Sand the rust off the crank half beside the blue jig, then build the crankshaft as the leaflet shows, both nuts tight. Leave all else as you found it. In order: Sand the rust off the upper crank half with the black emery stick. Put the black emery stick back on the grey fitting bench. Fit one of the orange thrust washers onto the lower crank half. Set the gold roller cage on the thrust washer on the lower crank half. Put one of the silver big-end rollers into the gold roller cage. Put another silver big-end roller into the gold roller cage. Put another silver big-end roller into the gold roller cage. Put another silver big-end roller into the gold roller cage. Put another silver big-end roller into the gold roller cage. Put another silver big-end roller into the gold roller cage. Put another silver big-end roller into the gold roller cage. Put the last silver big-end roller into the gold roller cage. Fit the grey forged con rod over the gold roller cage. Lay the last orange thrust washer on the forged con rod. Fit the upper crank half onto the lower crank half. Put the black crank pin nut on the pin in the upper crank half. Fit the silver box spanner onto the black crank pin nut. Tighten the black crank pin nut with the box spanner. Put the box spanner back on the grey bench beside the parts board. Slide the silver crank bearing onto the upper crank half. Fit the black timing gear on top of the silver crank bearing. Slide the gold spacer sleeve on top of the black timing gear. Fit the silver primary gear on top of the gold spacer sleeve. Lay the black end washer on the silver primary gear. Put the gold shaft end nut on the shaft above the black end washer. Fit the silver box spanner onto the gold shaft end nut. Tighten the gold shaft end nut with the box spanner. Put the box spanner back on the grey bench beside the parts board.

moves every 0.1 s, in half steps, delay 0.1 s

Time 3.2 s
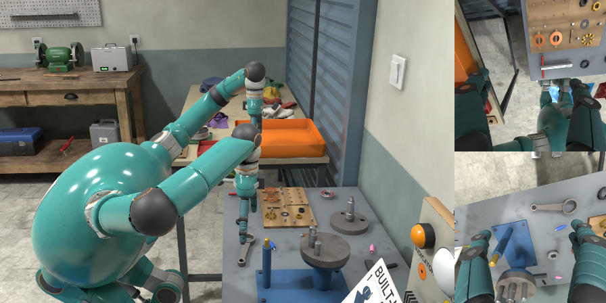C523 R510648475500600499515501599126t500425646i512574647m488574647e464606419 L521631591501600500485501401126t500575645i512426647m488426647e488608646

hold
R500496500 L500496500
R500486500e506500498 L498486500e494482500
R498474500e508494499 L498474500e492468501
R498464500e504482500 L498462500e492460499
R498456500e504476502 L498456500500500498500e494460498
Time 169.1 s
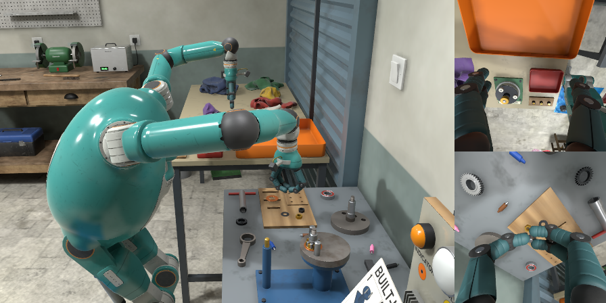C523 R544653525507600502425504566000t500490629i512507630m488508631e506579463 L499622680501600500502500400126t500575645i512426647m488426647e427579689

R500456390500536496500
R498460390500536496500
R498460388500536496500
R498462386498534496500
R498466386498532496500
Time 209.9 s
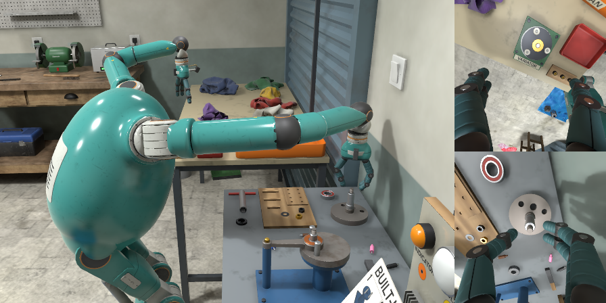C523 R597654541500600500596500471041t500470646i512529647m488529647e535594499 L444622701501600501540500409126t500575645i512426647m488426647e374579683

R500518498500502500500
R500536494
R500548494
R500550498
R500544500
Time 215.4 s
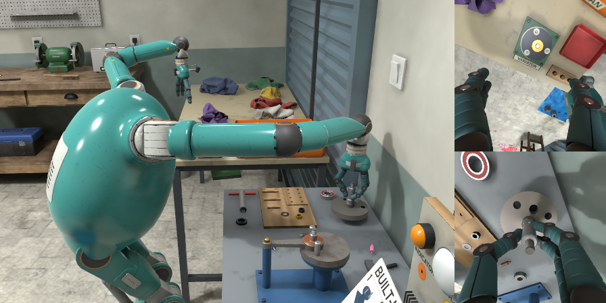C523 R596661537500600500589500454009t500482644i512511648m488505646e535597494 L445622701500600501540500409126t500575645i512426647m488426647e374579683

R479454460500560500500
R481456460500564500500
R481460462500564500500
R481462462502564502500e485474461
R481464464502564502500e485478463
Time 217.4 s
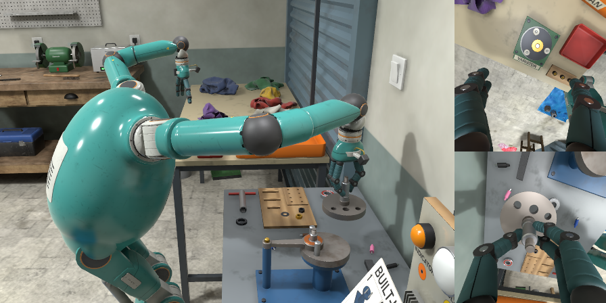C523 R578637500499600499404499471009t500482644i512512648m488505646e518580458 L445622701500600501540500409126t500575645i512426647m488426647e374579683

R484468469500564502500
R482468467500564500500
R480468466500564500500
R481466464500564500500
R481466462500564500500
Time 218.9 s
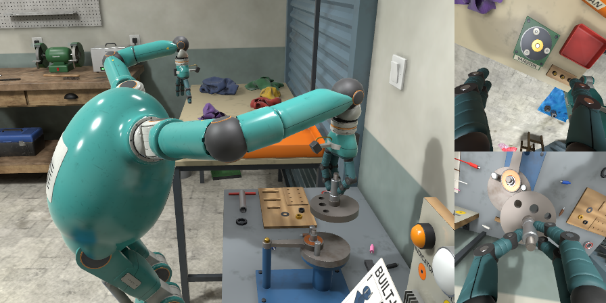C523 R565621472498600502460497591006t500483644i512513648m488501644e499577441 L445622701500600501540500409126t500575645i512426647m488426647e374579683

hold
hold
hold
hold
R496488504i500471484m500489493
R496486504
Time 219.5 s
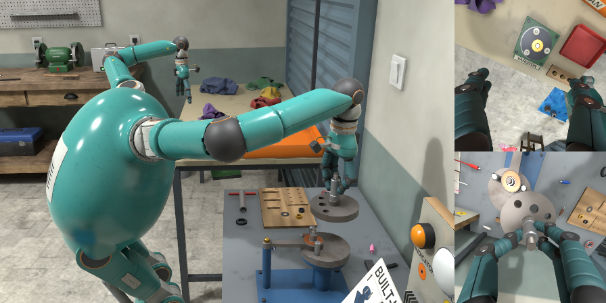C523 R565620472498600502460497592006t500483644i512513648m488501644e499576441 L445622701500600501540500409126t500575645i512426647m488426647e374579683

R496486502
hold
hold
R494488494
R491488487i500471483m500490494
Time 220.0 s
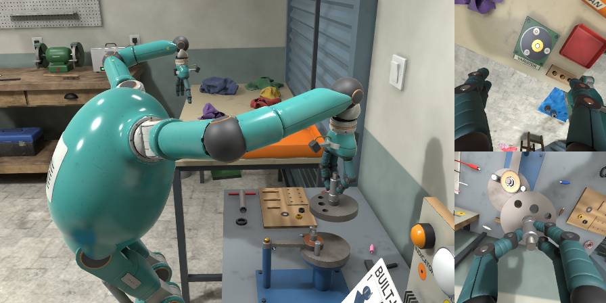C523 R565620472498600502460497592006t500483644i512513648m488501644e499576441 L445622701500600501540500409126t500575645i512426647m488426647e374579683

R488488477
R484488471500498500500
R481488464500496500500
R477488460500494498500
R477488460502494498500
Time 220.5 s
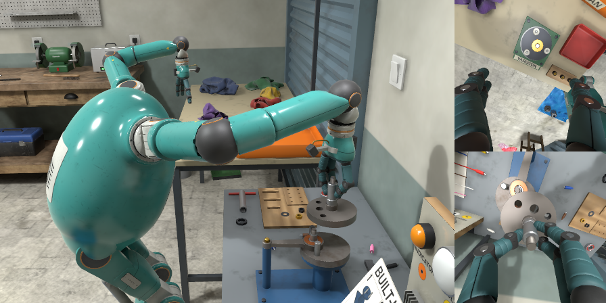C523 R562620466498600502459497591006t500483644i512513648m488501644e494576438 L445622701500600501540500408126t500575645i512426647m488426647e374579683

R479490462502496498500e473506484
R484490469e477512486
R488490477i500470482m500491495e485506491
R491494487i500473486m500485491
R494500496
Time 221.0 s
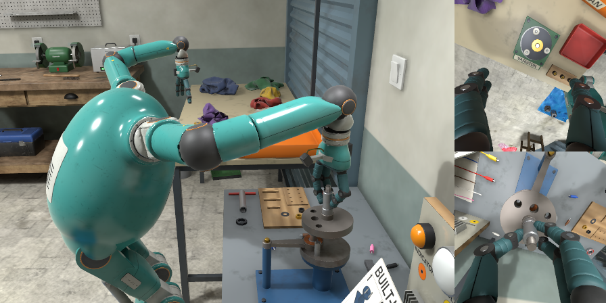C523 R557621456499600504456496590006t500483644i512513648m488501644e487578434 L445621701501600501540500409126t500575645i512426647m488426647e374579683

R498506500
R498506502
R498504502t500526486i500468483m500492496
R496502500i500466482m500497500
hold
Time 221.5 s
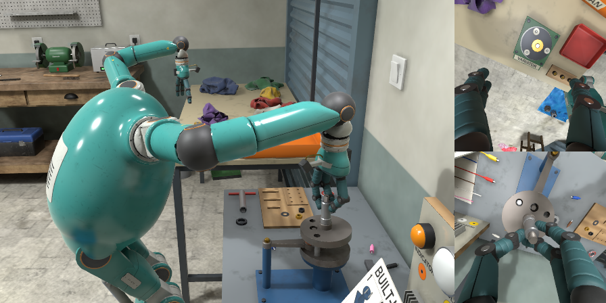C523 R557624456499600504456496590001t500486643i512516649m488493640e486578433 L445622701500600501540500409126t500575645i512426647m488426647e374578683

Rt500524487i500465481m500496498
R498490500500500500500
hold
hold
R498488502500500502500i500468484m500492495
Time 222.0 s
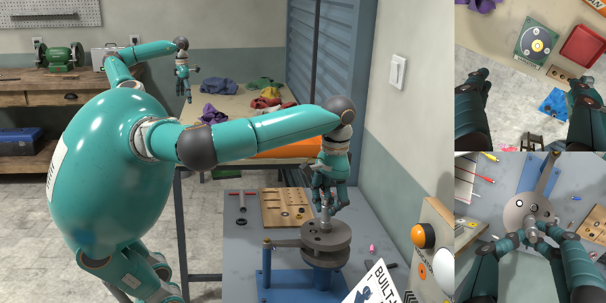C523 R557626455499600504456496590001t500486643i512516649m488493641e486578433 L445622701500600501540501409126t500575645i512426647m488426647e374579683

R500490500502500504500
R500492500504500506500
R502492500503500508500
R502494500
R500498500t500525486i500467483m500492495
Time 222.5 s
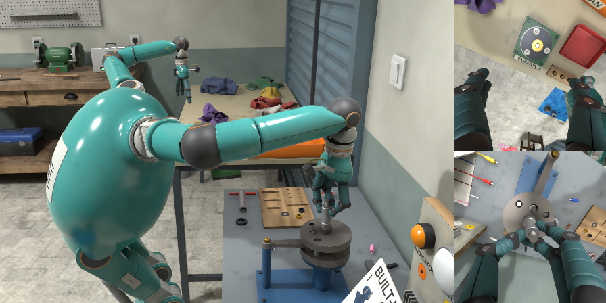C523 R557626455494600505456492589001t500486643i512516650m488492640e489577435 L445622701500600501540500408126t500575645i512426647m488426647e374579683

R496500500
R496502500
R496504500
R496488500m500494497
hold
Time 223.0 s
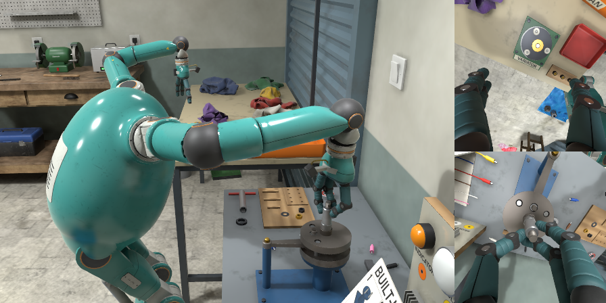C523 R558627455494600506456492589000t500486643i512516650m488491640e489577435 L445622701501600501540500409126t500575645i512426647m488426647e374578683

hold
hold
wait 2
R498488500
hold
hold
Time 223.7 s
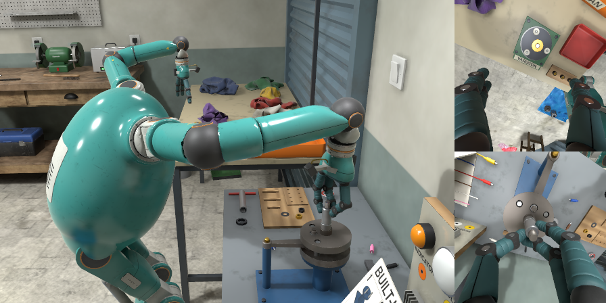C523 R558626455493600506456492589000t500486643i512516650m488491640e489577435 L445622701500600501540500408126t500575645i512426647m488426647e374579683

Ri500466482
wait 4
R498498502t500518491i500475489m500497498
Rt500505498i500492498m500500499
Rt500498500i500501500m500502500
R496498500t500497500i500502500m500504501
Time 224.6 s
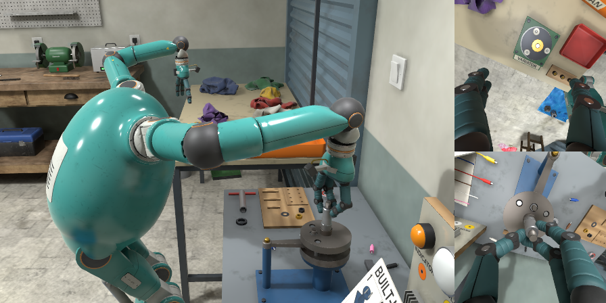C523 R558626455494600506456492589002t500485644i512517650m488491640e489577435 L445622701501600501540500409126t500575645i512426647m488426647e374578683

Rt500496500i500503499m500505501
Rt500496500i500504499m500508502
Rt500488501i500511498m500525505
Rt500490501i500508497m500537506
Rt500494501i500504498m500540507
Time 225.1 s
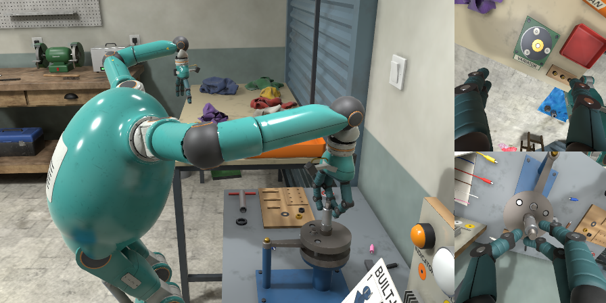C523 R558626455494600506456492589018t500476644i512524649m488499639e489577435 L445622701500600501540500409126t500575645i512426647m488426647e374579683

Rt500501501i500500499m500536504
Rm500510502
Ri500499500m500495501
Rm500489501
hold
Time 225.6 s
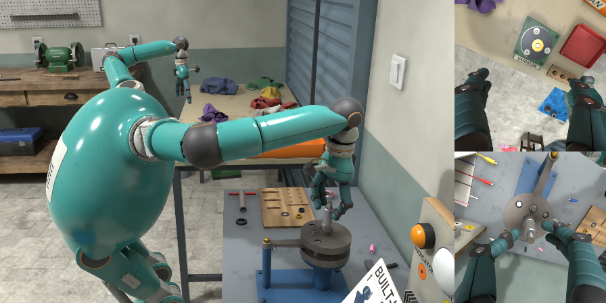C523 R557626455494600506456492589036t500475646i512526647m488531647e489577435 L444622701501600501540500408126t500575645i512426647m488426647e374579683

Rt500499500i500499500
hold
hold
R502500500
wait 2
R500498498
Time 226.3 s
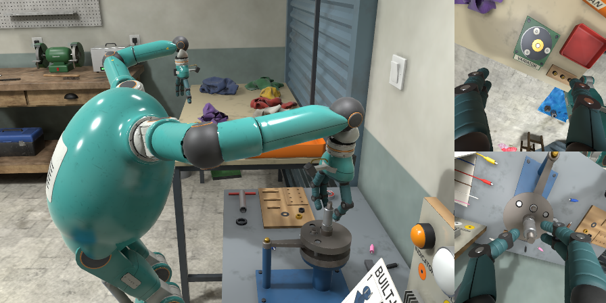C523 R558626455493600506456492589033t500474646i512525647m488525647e489577435 L444622701501600501540500409126t500575645i512426647m488426647e374579683

R500484500
R500468500
R500458500
R498458500
R498474500
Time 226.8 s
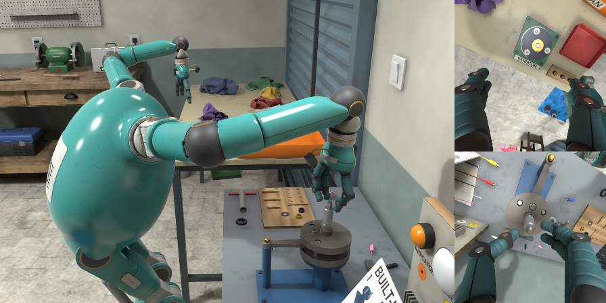C523 R558619455493600506456492589033t500474646i512525647m488525647e490577435 L444622701501600501540500409126t500575645i512426647m488426647e374579683

R500492500
hold
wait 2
Rt500493503i500507502m500507502
Rt500477505i500523504m500523504
Rt500463503i500534502m500539502
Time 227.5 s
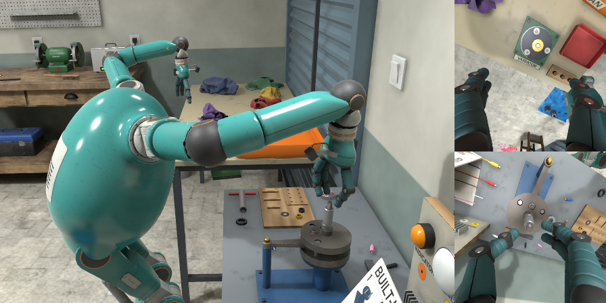C523 R558617455493600505456492589040t500471647i512528648m488528648e491577436 L444622701501600501540500409126t500575645i512426647m488426647e374579683

Rt500459497i500542497m500540498
Rt500471495m500528496
Rm500515496
Rt500493498
Rt500497499
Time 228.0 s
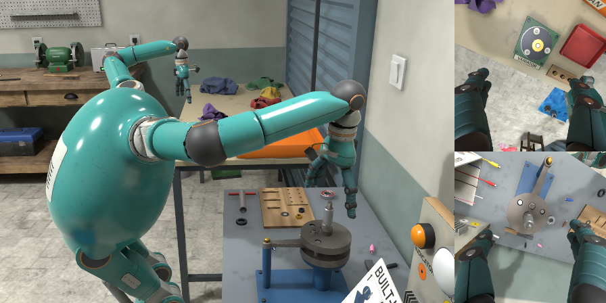C523 R558617455493600505456492589126t500426646i512572647m488572647e491577436 L444622701501600501540500409126t500575645i512426647m488426647e374579683

Rt500499500
R500502504t500505500i500495500m500496500
R500514528500498500500t500513500i500487500m500488500
R500530554500494500500
R500544580500488500500t500510500i500489500m500489500
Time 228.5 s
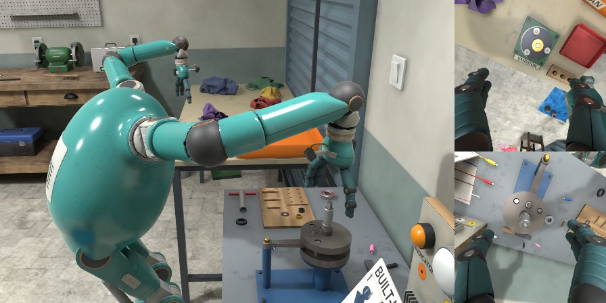C523 R557619459493600505455492589115t500433646i512565647m488565647e491577436 L444622701501600501540500409126t500575645i512426647m488426647e374579683

R499552598500486498500t500507500i500488500m500489500
R498554608498484498500t500506500i500488500m500489500
R498554608498480498500t500506500i500488500m500489500
R498554608500478498500t500506500i500488496m500489499
R498556606500478498500t500507499i500488491m500489494
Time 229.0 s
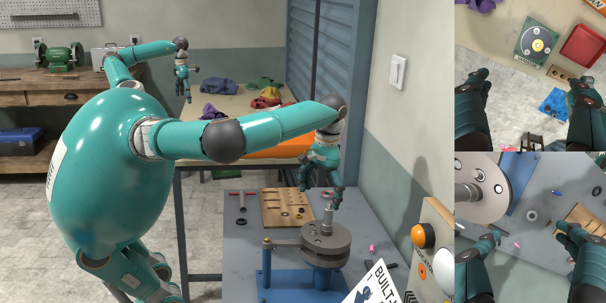C523 R557633486494600503441494581087t500444646i512548647m488550647e498577440 L444622701501600501540500409126t500575645i512426647m488426647e374579683

R498554608500478496500t500508500i500487486m500488490e553502544
R498554608500478496500t500509498i500489487m500487485
R498554606500476496500t500509495i500490492m500489489
R496558604498478496500t500510491i500490496m500490493
R498558604500480496500t500510488i500494499m500491497
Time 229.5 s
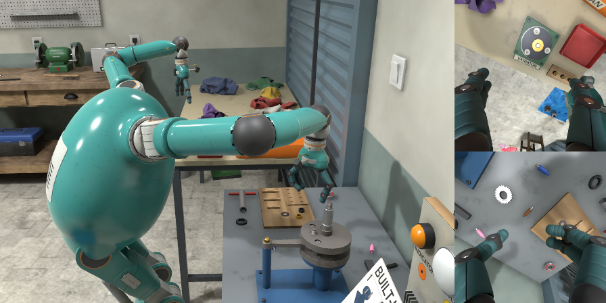C523 R557649515497600501425497566056t500457643i512529631m488530632e514579453 L444622701501600501540500409126t500575645i512426647m488426647e374579683

R498560604500480498500t500512488i500495500m500494499
R498564602500482498500t500510492m500496500
R499566596500484496500t500508496
R498558574500488496500t500506499e531524565
R498546548502492498500t500505500
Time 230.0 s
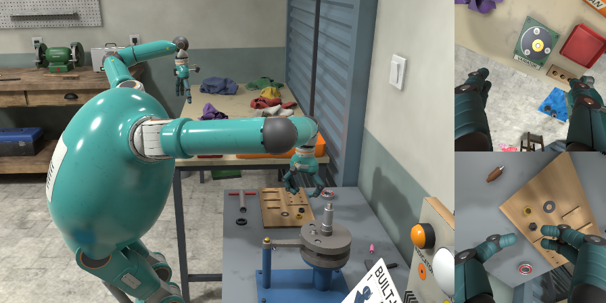C523 R556666542499600500415499553033t500472629i512523631m488523631e528587474 L444622701500600501540500409126t500575645i512426647m488426647e374579683

R500524524
R500508506
hold
hold
R502514494
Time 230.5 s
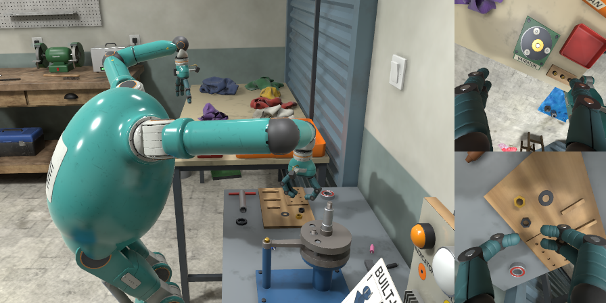C523 R556670547500600501414499551029t500476629i512523631m488523631e531590480 L444622701501600501540500408126t500575645i512426647m488426647e374579683

R507530490
R507540490498500500500
R504538494
R502532496
R500526498
